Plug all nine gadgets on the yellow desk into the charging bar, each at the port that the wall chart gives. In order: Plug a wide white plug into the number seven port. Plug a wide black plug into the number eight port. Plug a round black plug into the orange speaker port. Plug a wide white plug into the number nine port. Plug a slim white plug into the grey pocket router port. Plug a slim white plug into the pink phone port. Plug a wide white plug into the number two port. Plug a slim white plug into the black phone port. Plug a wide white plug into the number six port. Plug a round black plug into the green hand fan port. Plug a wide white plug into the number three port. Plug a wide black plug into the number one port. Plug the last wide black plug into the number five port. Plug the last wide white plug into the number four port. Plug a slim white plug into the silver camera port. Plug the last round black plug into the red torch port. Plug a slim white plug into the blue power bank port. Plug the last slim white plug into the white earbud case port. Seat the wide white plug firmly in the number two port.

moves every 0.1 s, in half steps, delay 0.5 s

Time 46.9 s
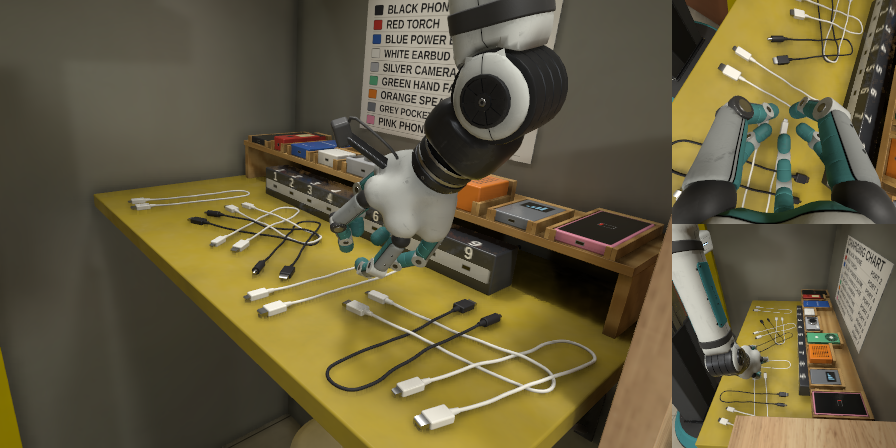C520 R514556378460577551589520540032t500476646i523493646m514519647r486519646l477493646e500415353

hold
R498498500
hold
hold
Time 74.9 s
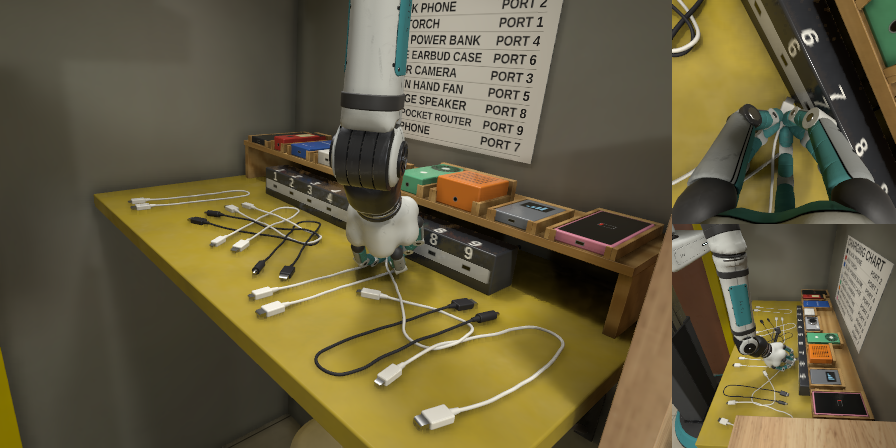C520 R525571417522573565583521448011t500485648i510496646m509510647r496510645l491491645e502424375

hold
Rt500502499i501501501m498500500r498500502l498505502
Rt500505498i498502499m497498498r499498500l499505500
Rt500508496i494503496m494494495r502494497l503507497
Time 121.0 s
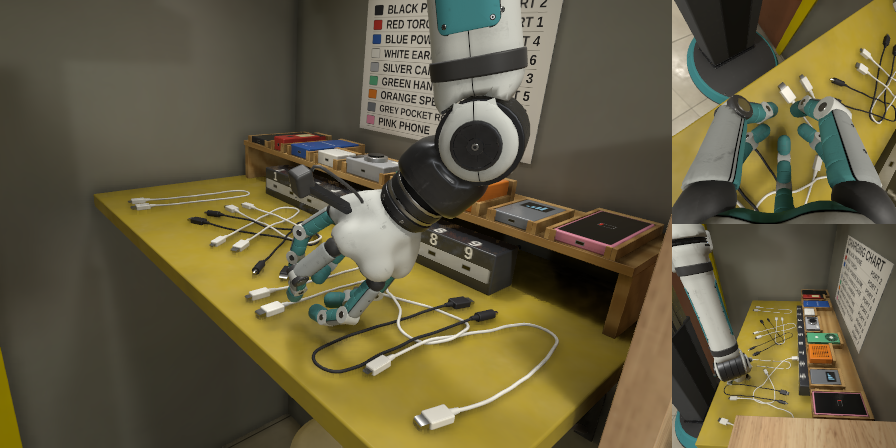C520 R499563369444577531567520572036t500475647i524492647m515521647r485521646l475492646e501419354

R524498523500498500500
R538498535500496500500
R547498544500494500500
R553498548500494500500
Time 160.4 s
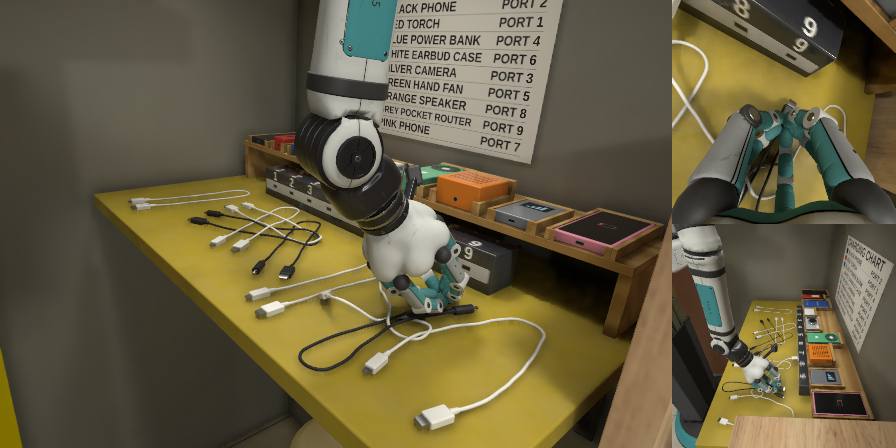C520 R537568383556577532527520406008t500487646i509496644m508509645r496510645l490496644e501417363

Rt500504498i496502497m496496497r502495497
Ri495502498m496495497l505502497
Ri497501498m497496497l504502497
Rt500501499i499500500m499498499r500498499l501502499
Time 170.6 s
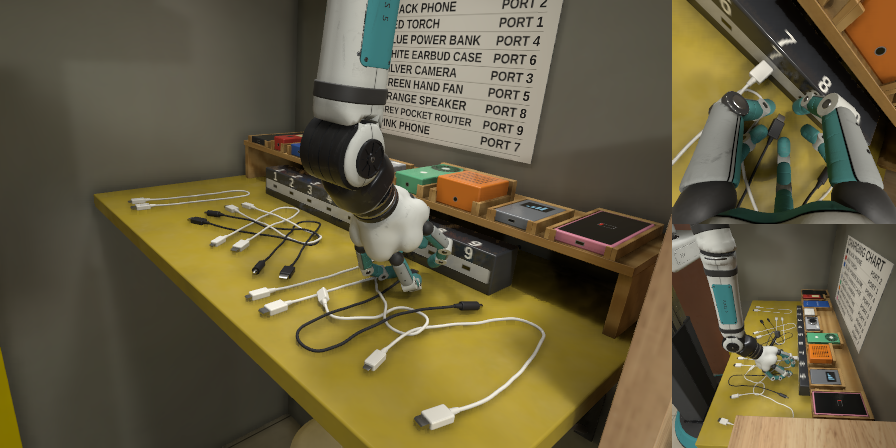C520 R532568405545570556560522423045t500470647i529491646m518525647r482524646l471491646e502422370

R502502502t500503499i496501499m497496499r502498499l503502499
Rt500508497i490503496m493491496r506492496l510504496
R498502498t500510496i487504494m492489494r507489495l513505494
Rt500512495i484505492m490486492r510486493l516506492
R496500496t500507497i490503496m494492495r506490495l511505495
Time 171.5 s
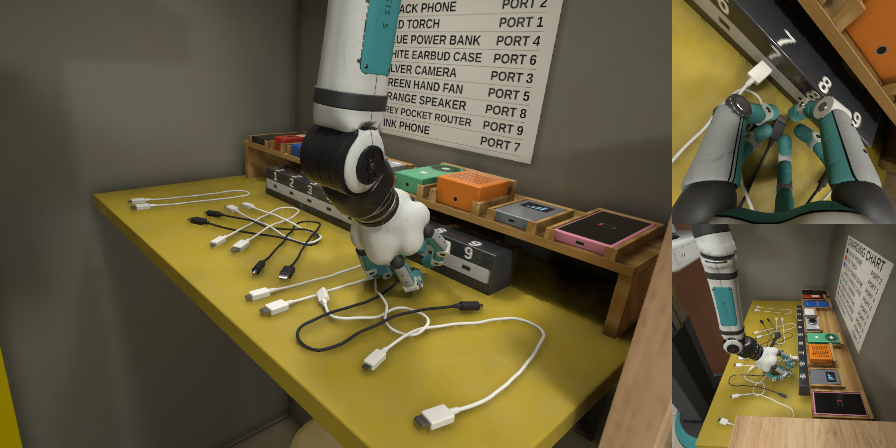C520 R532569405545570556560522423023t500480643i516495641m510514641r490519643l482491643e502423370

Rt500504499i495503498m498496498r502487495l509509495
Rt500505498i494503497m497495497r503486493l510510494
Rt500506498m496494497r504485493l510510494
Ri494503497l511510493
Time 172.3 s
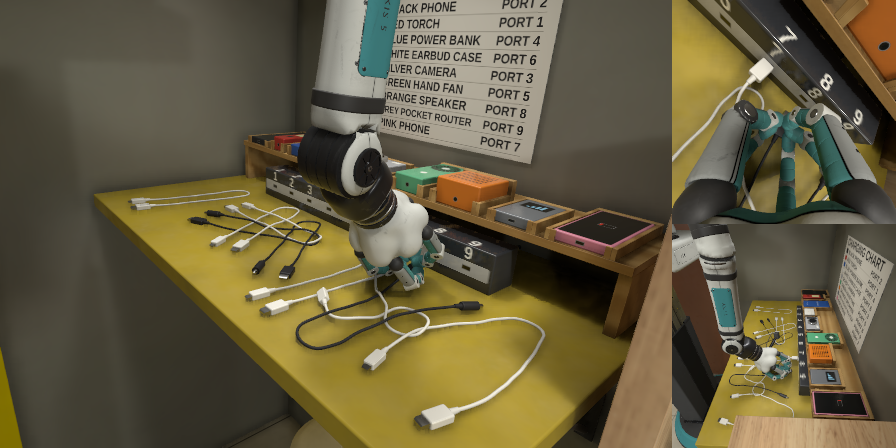C520 R532569405545570556560522423010t500487642i508496639m504507639r496517643l488490642e502424369

Rt500507496i492504495
Ri492504495m496493495
hold
hold
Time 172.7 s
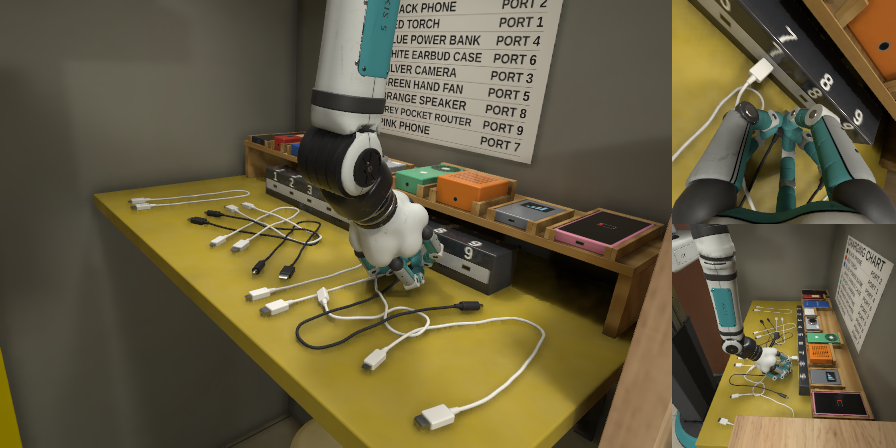C520 R532569405545570556560522423009t500487642i508496640m504507640r496517644l489490643e502424369

hold
Rr505483490
hold
hold
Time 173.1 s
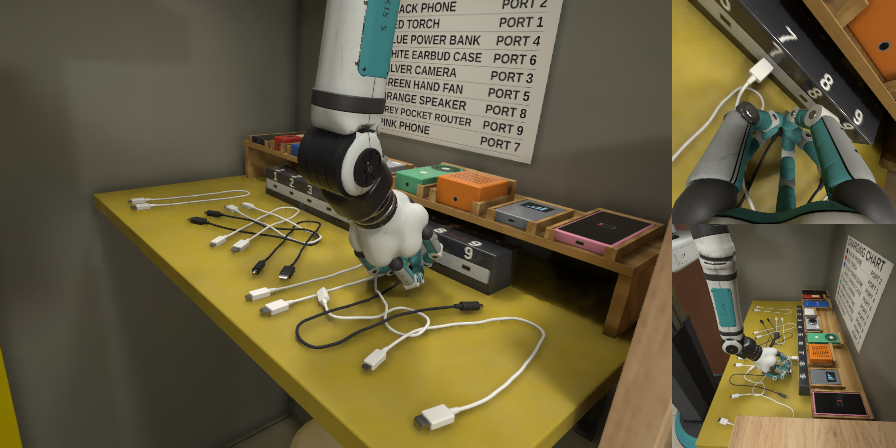C520 R532569405545570556560522423008t500488642i507496640m503506640r496516644l489491643e502424369

hold
hold
hold
hold
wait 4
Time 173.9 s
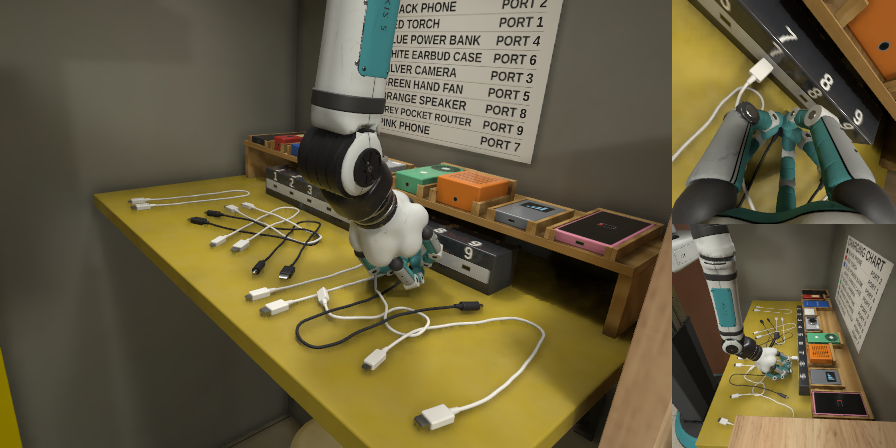C520 R532569405545570556560522423009t500488642i507496640m503506640r496517644l489491643e502424369

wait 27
R496496498
R496492496
R494488495
R494486495
R496490498
hold
R498498500t500502500i499502500m501499501r500489496l505507498
Rt500495503i508499504m505506505r495496500l496504502
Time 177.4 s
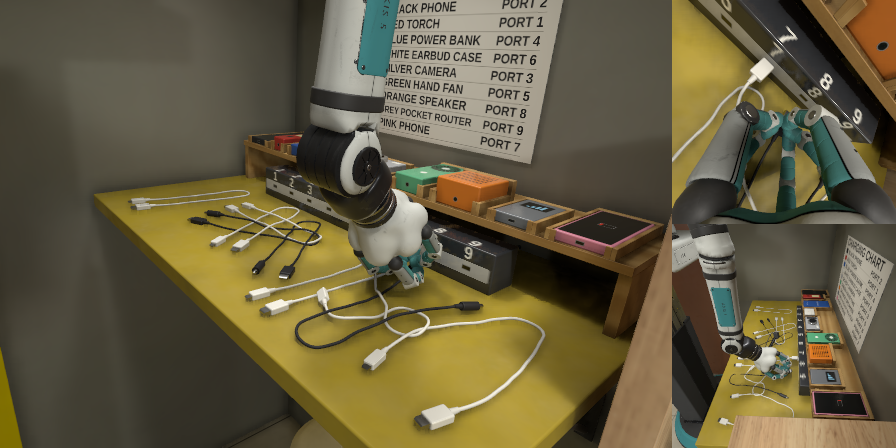C520 R531568404545570556560522423009t500488642i507496640m503506640r496517644l489491643e502422369

Ri508499504
hold
Rt500502499i499501499m499499499r501492497l503505498
Rt500508496i490504494m494491494r506486492l511508493
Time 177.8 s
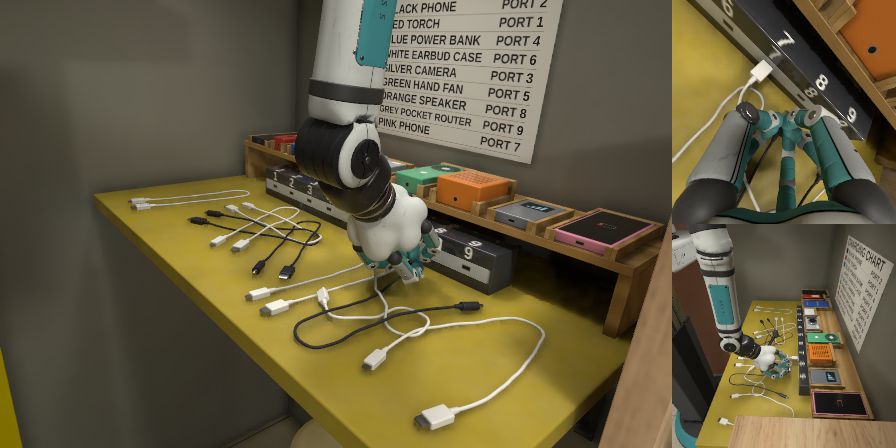C520 R531567404545570556560522423009t500488642i507496640m503506640r496517644l489491643e502421369

Rt500511493i485505490m491487490r509482488l516509489
Rt500509495i487504492m494489492
Rt500502499i496502498m499497498r502487494l507507495
Rt500495502i506499503m507506505r496494499l497504501
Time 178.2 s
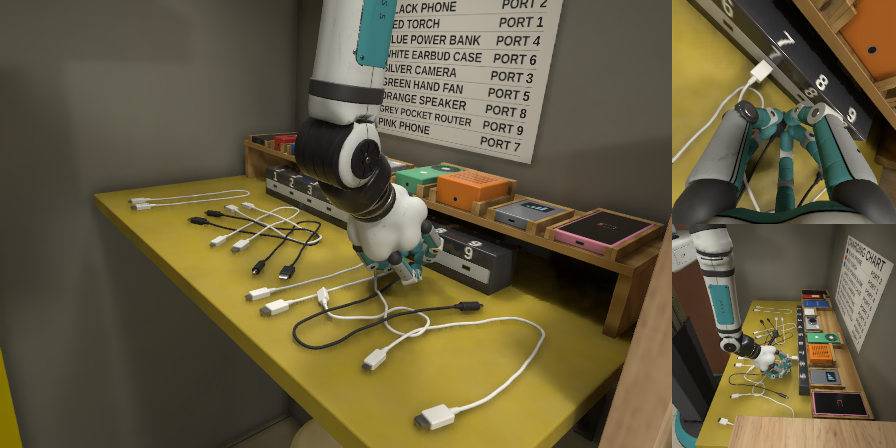C520 R531567404545570556560522423018t500483645i515495644m507512644r492517646l485492645e502421369

Rt500494503i506498504m509509508r494496501l496504502
Rl497504501
Rt500502499i496501498m501501501r501491496l505506497
Rt500509495i488504492m494491493r506484490l513508491
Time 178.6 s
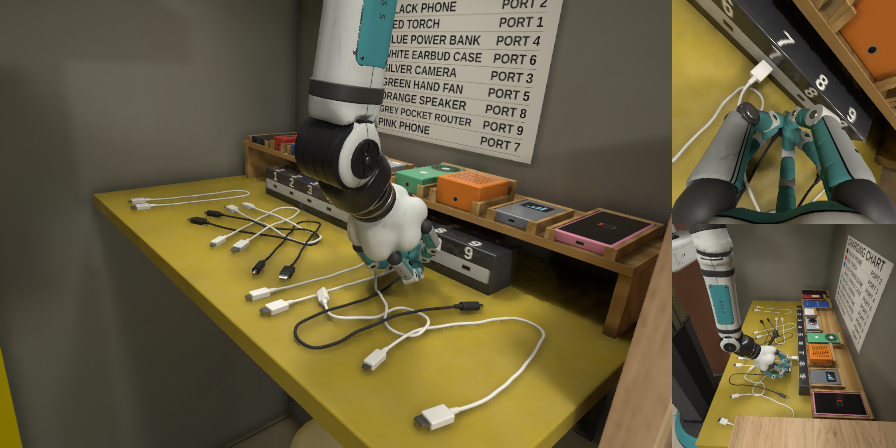C520 R531567404545570556560522423006t500489642i509497641m499504637r497517644l489492643e502421369

Rt500511494i484505490m492488491r509482488l517509489
Ri488504493r507482489
Rt500501499i498502498m500498499r501488494l506507496
Rt500494503i507499504m506506505r495495500l496504502
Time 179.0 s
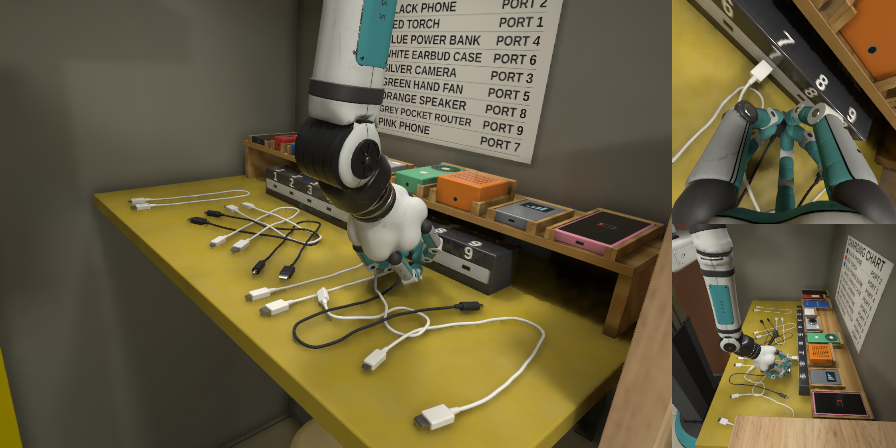C520 R531567404545570556560522423016t500483645i515496645m507511644r492517646l484492646e502421369

Ri507498503m508508507l496504501
Rm507508506
Rt500501499i498501498m501501500r501492496l504505497
Rt500508496i489503494m495492494r506486492l513508492
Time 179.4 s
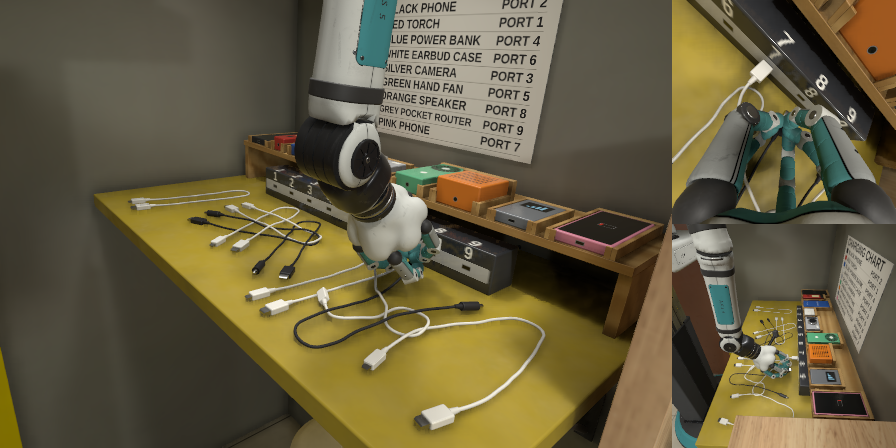C520 R531567404545570556560522423006t500489642i509497641m501505639r496517645l489492643e502421369

Rt500511493i484505490m491488490r509482488l518509488
Rt500509495i487504492m493490492l516510489
Rt500503499i495503497m498496498r503486493l509509494
Rt500496502i504500502m505505504r497493498l499505499
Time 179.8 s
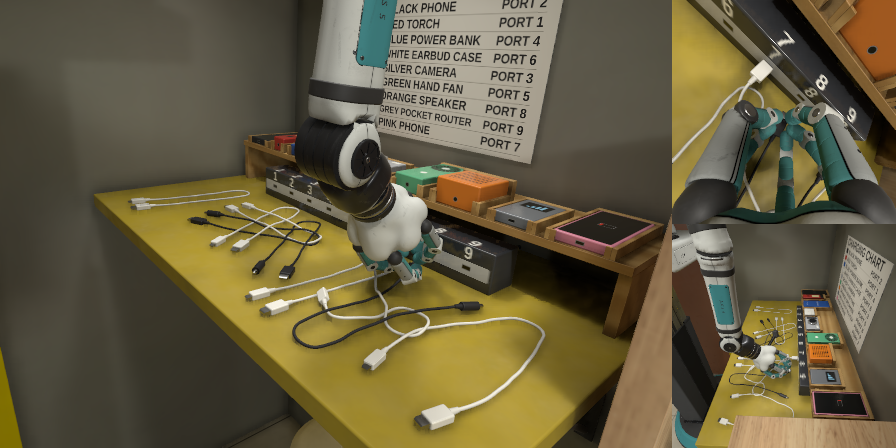C520 R531567404545570556560522423016t500483645i515495644m507511644r492517646l484492646e502421369

Rt500494503i506498503m509510508r494496500l496504501
Ri505498503
Rt500499501i499500500m504504504r498493498l502505499
Rt500506497i490503495m496494496r505487493l511507494
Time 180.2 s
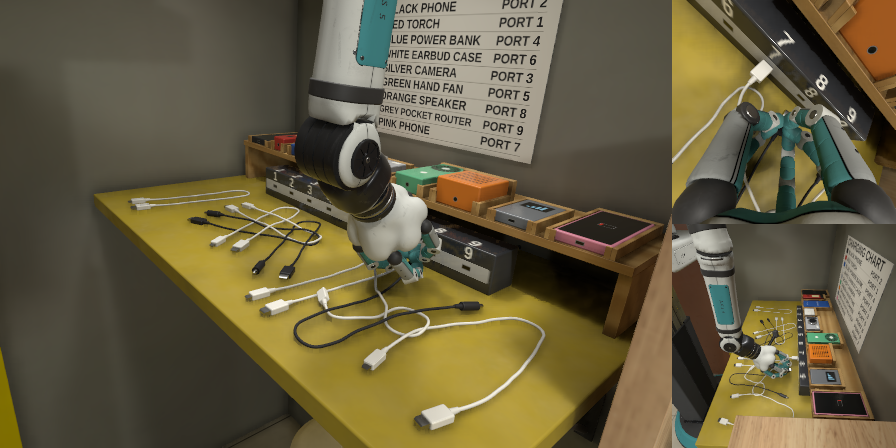C520 R531567404545570556560522423005t500489642i509497641m500504637r496516644l489491643e502421369

Rt500511494i484505490m492488491r508482489l517509489
hold
Rt500502499i496502497m498497498r502488494l508508494
Rt500495503i506499503m504505504r496495499l498505500
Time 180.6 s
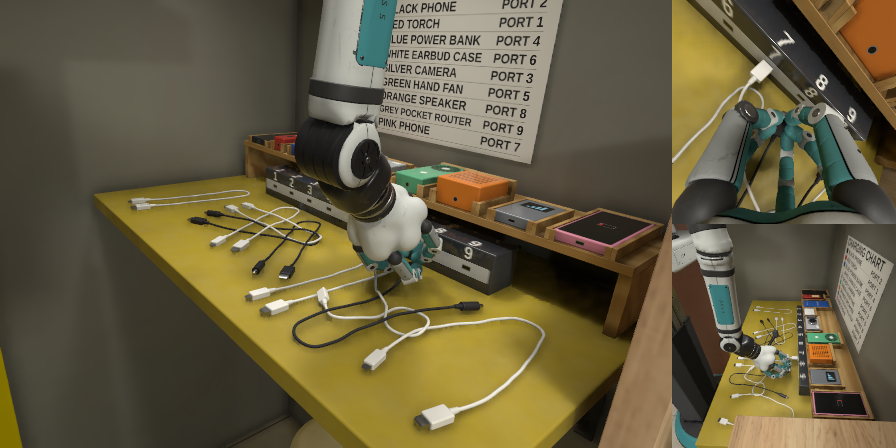C520 R531567404545570556560522423016t500484644i515496644m506511644r492517645l484492645e502421369

Rt500494503i507499503m504506504r496496500l497505501
hold
Rt500499500i501500500m501502501r499495498l501505499
Rt500506497i492503496m496494496r505488493l510507494
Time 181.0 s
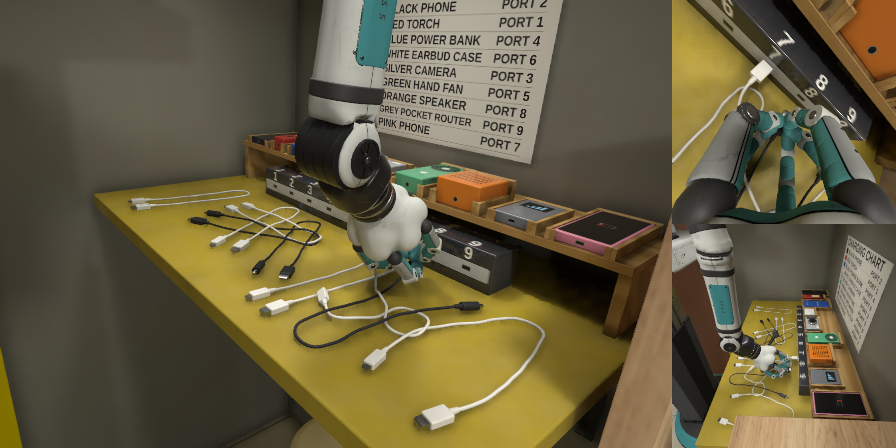C520 R531567404545570556560522423007t500489642i508497641m503506640r495516645l488491644e502421369

Rt500511494i485505491m491487491r509482488l517509489
hold
Rt500505497i492503495m495493495r505484491l511509492
Rt500498501i501500501m503503502r499491497l502506498
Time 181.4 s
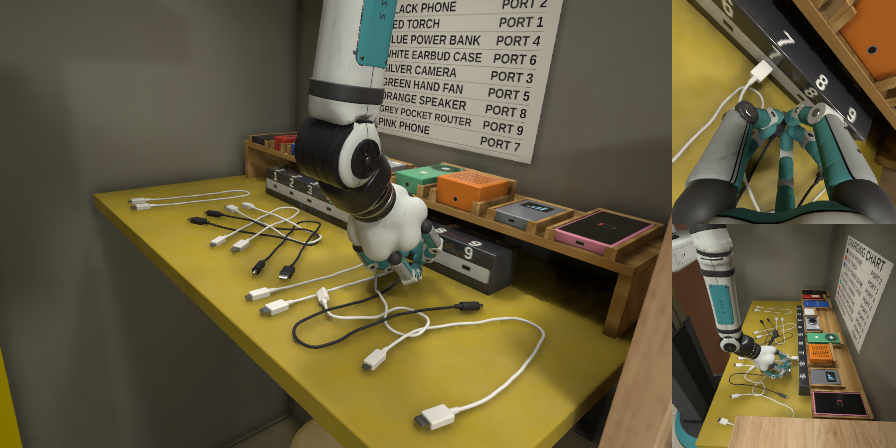C520 R531567404545570556560522423016t500483645i515496644m506511644r492517646l484492645e502421369

Rt500494503i507498503m510510508r494496500l496504501
Ri506498503
Rt500497501i502499501m507507506r496495499l500504499
Rt500505497i492502496m498497497r503488494l509507494
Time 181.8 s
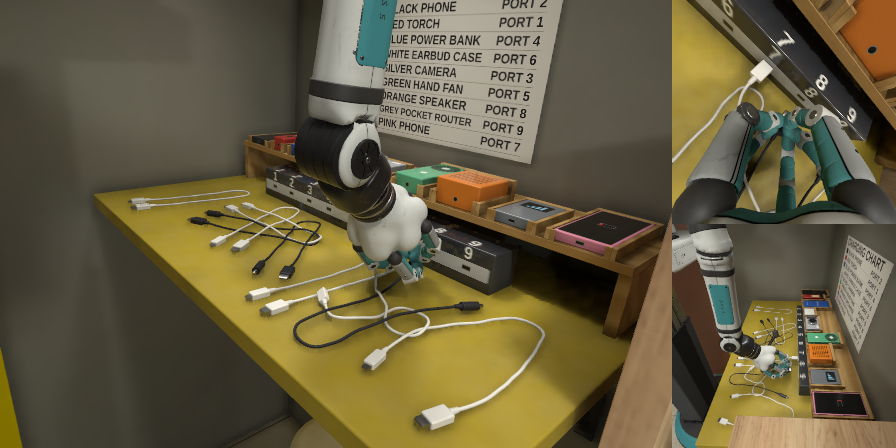C520 R531567404545570556560522423005t500489642i509497641m499503638r496517645l489492644e502421369

Rt500511494i484505491m492488491r508482489l517509489
Ri486504491m492489491
Rt500505497i492503494m495493495r505484491l512509492
Rt500498501i501501500m502502502r499491496l502506498
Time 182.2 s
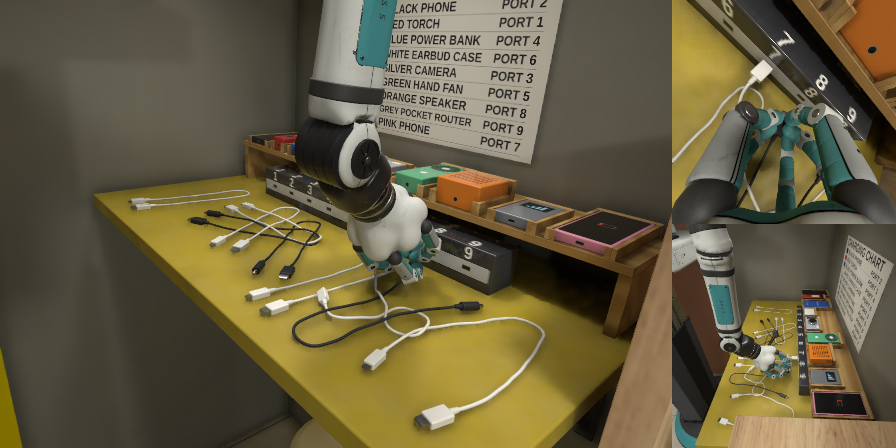C520 R531567404545570556560522423015t500484645i515496644m506510643r493517646l484492645e502421369

Rt500494503i507498503m509510508r494496500l496504501
Rm510510508
Rt500497501i502499501m507507505r497495499l500504499
Rt500505498i492502496m498496498r504488494l509507495
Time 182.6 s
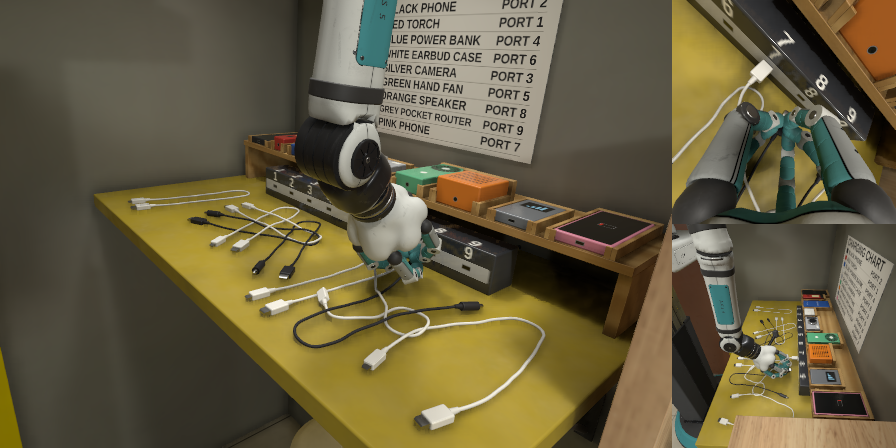C520 R531567404545570556560522423006t500489642i509497641m500504638r496517645l489491643e502421369

Rt500511494i484505491m492488491r509482489l517509489
hold
Rt500506497i492503495m496493495r505484491l512509492
Rt500498501i502501501m502502502r499491497l502506498
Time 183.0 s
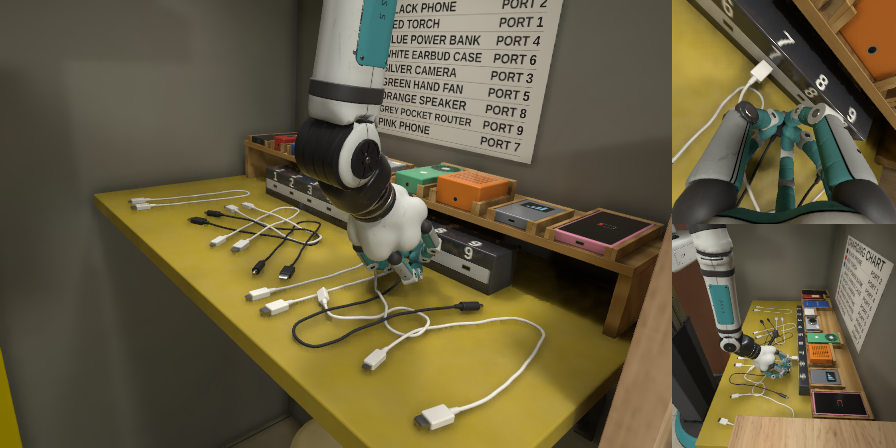C520 R531567404545570556560522423015t500484644i515496644m506510643r492517646l484492645e502421369

Rt500494503i507498503m508508507r495496500l496504501
Ri506498503
Rt500497502i502499501m506507505r497495499l500505500
Rt500505497i492503495m497496496r504488493l509507494
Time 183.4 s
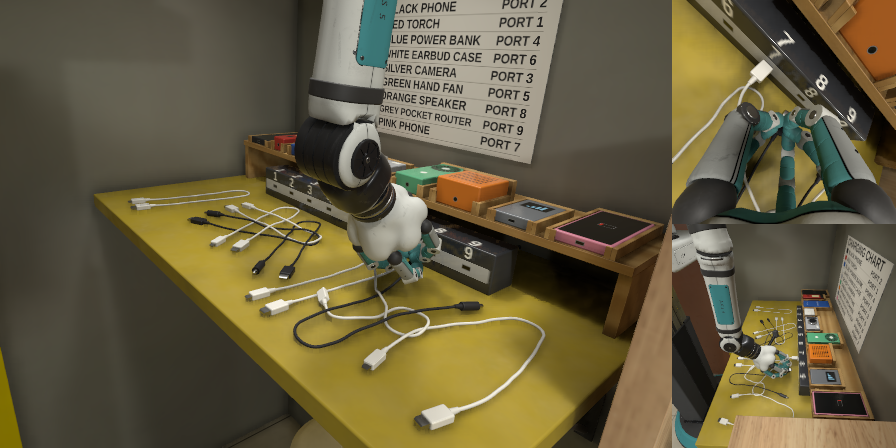C520 R531567404545570556560522423007t500489642i509497641m501505639r496517645l489491643e502421369

Rt500511493i484505490m491488490r509482488l517509489
Rt500510494m492489491
Rt500504498i494503496m497495496r504485492l510509493
Rt500497502i504500502m504504504r498492498l500506500
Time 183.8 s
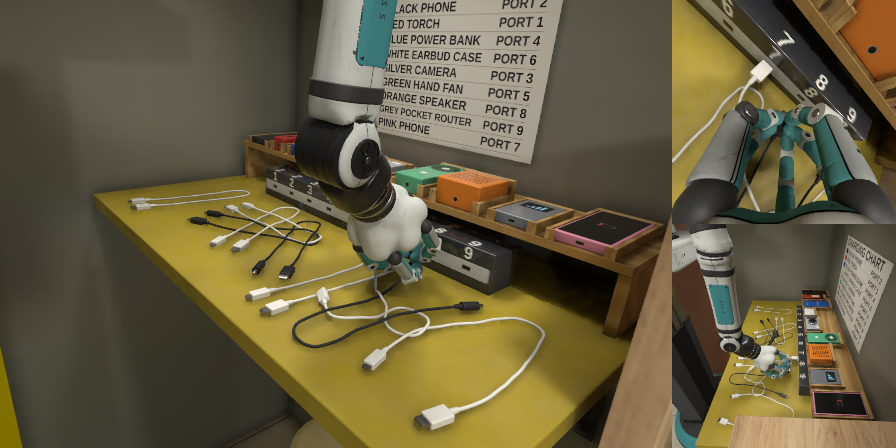C520 R531567404545570556560522423015t500484645i515496644m506510644r492517646l484492645e502421369

Rt500494503i507498504m509509508r494496500l496504502
hold
Rt500497501i502499501r497495498l499504499
Rt500505498i492502496m498496497r504488494l509507494
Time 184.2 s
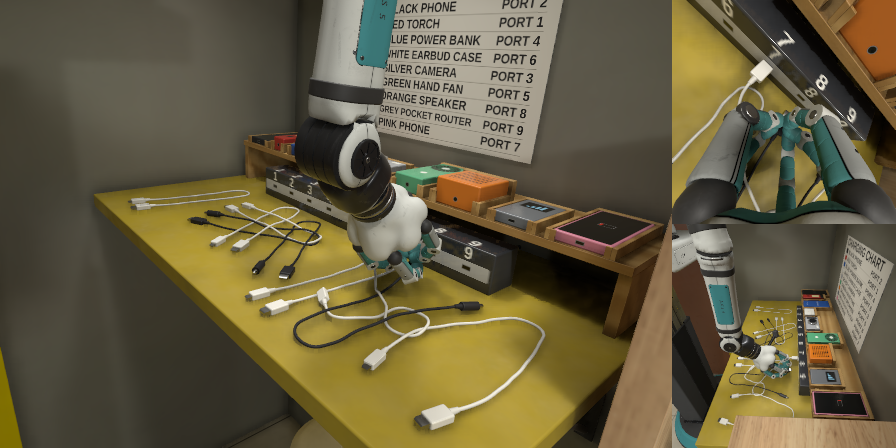C520 R531567404545570556560522423006t500489642i508497641m500504638r496517645l489492643e502421369

Rt500511494i485505491m492488491r508483489l517509489
Rt500511494i485504491r508483489l518509488
Rt500507496i490504493l514510490
Rt500501500i498502499m500499500r501488495l506508496
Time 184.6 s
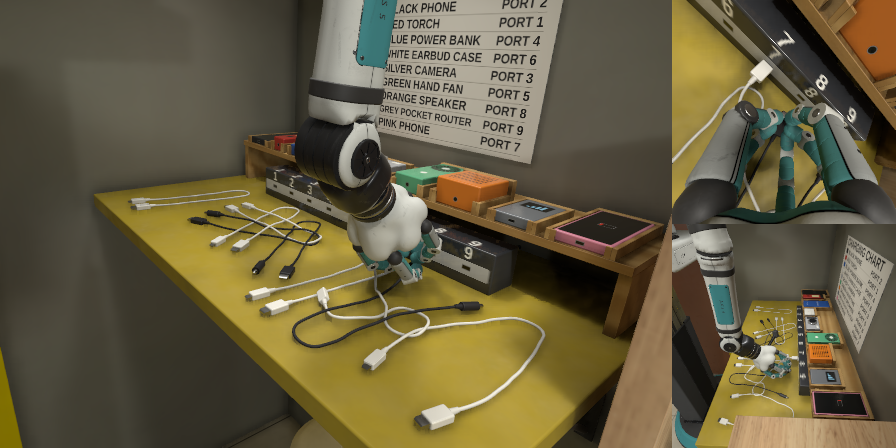C520 R531567404545570556560522423016t500483645i515496644m506510644r492517646l484492646e502421369

Rt500494503i507499503m506507505r495496500l496505501
hold
hold
Rt500502498i496501497m500499499r502490495l506506496
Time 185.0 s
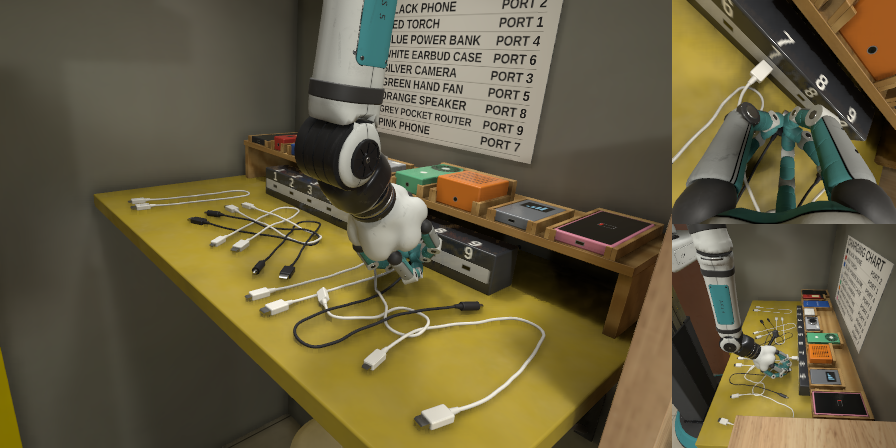C520 R531567404545570556560522423007t500489642i508496641m502506640r496516644l489491644e502421369

Rt500509495i487504493m493490493r507484491l515508491
Rt500511494i485505491m492488491r509482489l517509489
Rt500508496i489504493
Rt500500501i499501500m500500501r500490496l504507497
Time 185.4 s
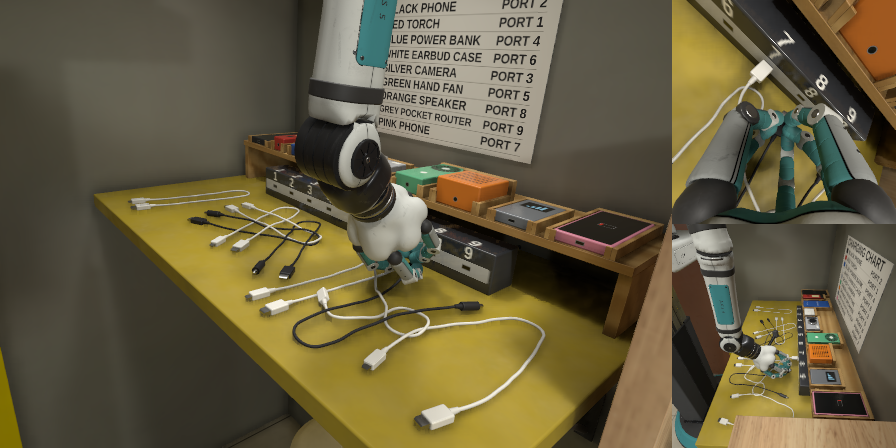C520 R531567404545570556560522423015t500484645i514496644m506510643r492517646l484492645e502421369

Rt500494503i507499504m506507505r495496500l496504501
Rt500494503
Rr496496499l498504500
Rt500502499i496501498m500499500r502491496l506506497
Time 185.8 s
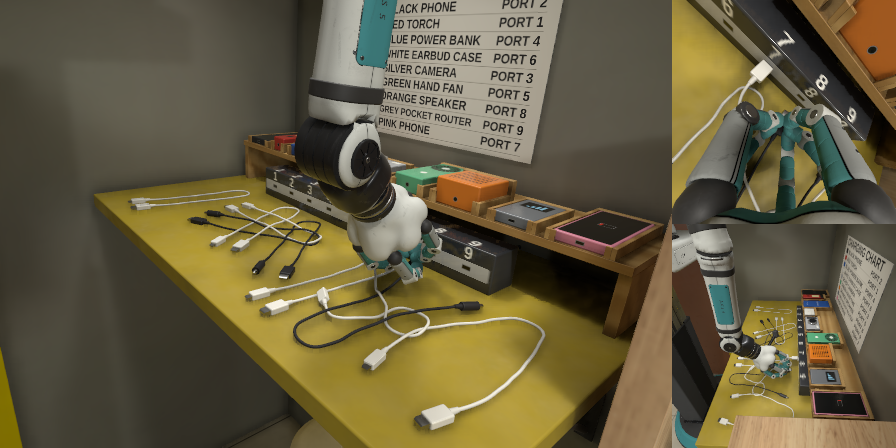C520 R531567404545570556560522423007t500489642i509497641m502506640r495516645l489491644e502421369

Rt500509495i488504492m494491493r507485490l514508491
Rt500511494i485505490m491488491r509482488l517509489
Rm493490492r507483489
Rt500502499i497502498m499498499r502487494l507508495
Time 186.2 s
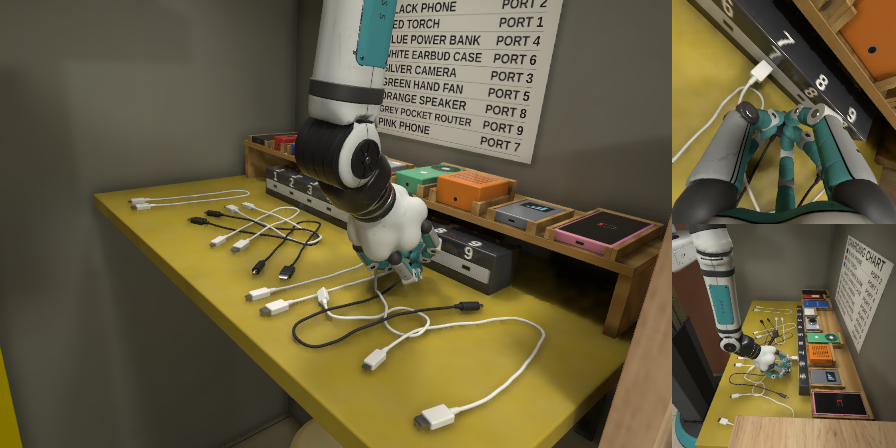C520 R531567404545570556560522423015t500484645i514496644m506510643r492517646l484492645e502421369

Rt500495502i506499503m506507505r496495499l497505500
Rt500494503i507498504m510510508r494496500l496504501
Ri505498503
Rt500502499i496501498m501500501r501490496l506506496
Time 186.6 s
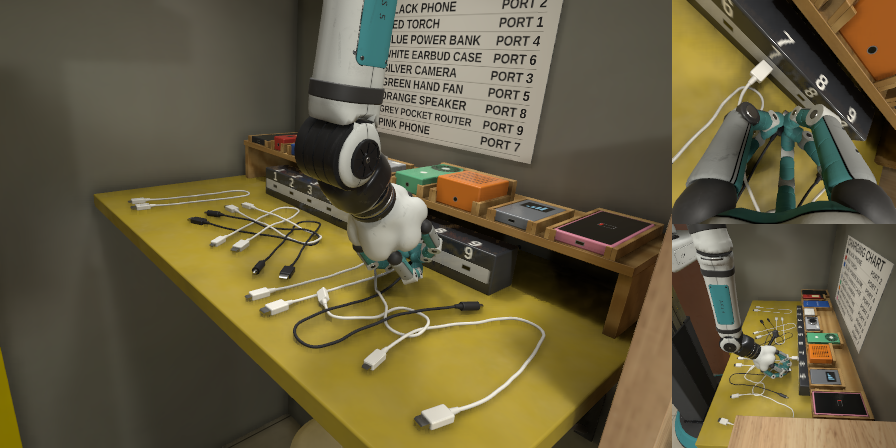C520 R531567404545570556560522423007t500489642i509497641m502506640r495517644l489491644e502421369

Rt500509495i487504492m493491493r507484491l515508491
Rt500511494i485504490m491488491r508482489l518509489
Rt500507496i488504493m493491493r506483490l515510490
Rt500501500i497502499m499498500r501489495l506508496
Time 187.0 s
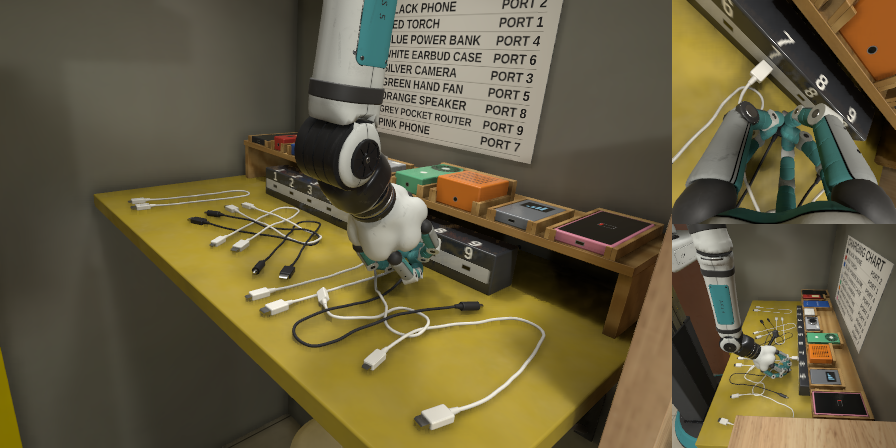C520 R531567404545570556560522423014t500485644i515496644m505509642r493517645l484492645e502421369

Rt500494503i506499504m507508506r496496500l497505501
Rt500494503i506498503r495496500l496504501
hold
Rt500502499i495501497m500499500r502490496l506506496
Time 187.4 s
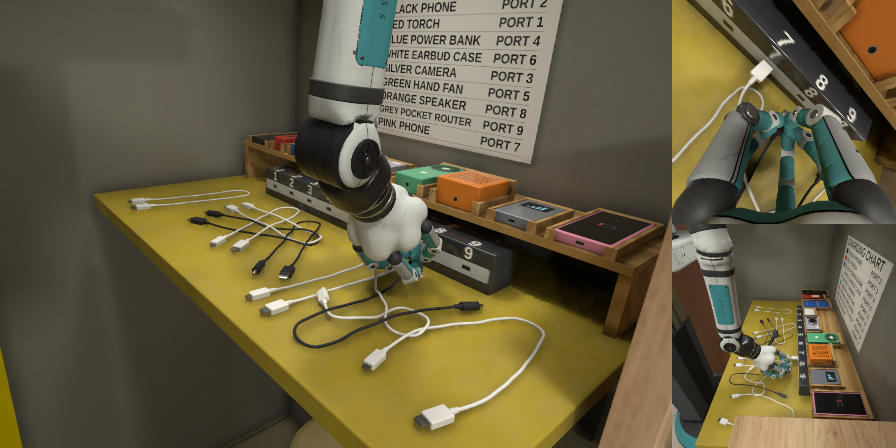C520 R531567404545570556560522423007t500489642i509497641m502506640r495516645l489491644e502421369

Rt500509495i487504492m493490493r507485490l515508490
Rt500511494i485504491m491488491r508483489l518509489
Ri489504493
Rt500501500i498502499m499498499r501489495l506508496
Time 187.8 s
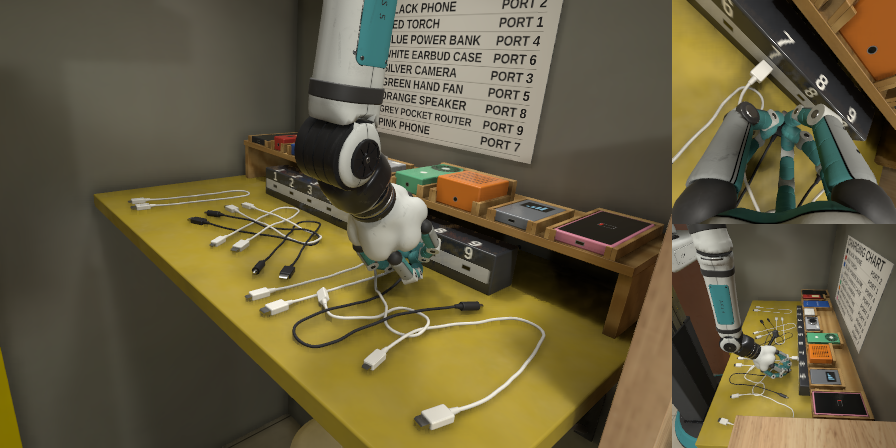C520 R531567404545570556560522423014t500484644i514496644m506509643r493517646l484492646e502421369

Rt500494503i507499503m506507505r496496500l497505501
Rr495496500l496504501
hold
Rt500503499i495501498m500500499r502490496l506506496
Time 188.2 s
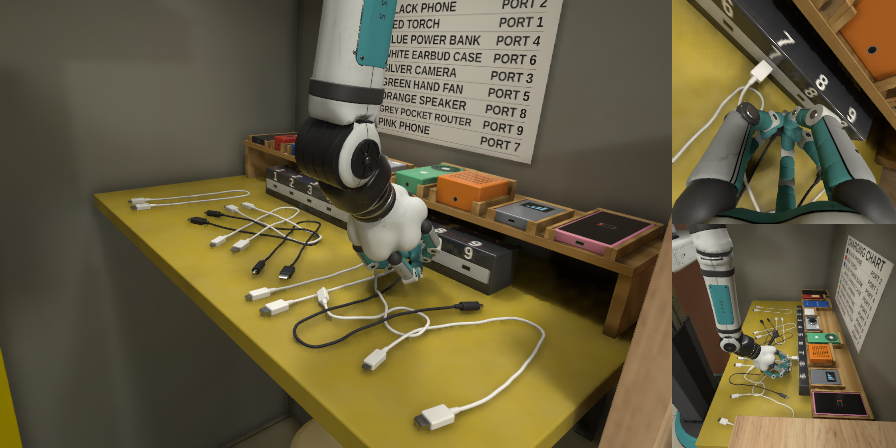C520 R531567404545570556560522423007t500489642i509496641m502506640r496516645l489491644e502421369

Rt500509495i487504493m493491493r507485491l515508491
Rt500511494i485505491m492488491r509483489l517509489
Rm494491493
Rt500501499i497502498m500499500r502488494l506507495
